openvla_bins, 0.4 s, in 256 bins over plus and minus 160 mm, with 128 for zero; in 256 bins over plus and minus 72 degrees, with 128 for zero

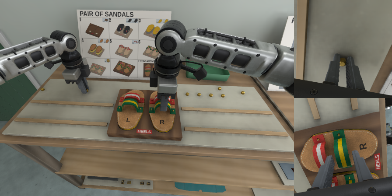R 54 15 448, 0 70 72, -6 71 -70, 36. L -272 -39 595, 0 70 72, 7 -71 70, 13. Base. Head 3 46. Camera 426, 0 -70 -72

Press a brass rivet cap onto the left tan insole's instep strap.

135 112 121 128 128 128 83 132 112 107 128 128 128 0 128 128 128 128 128
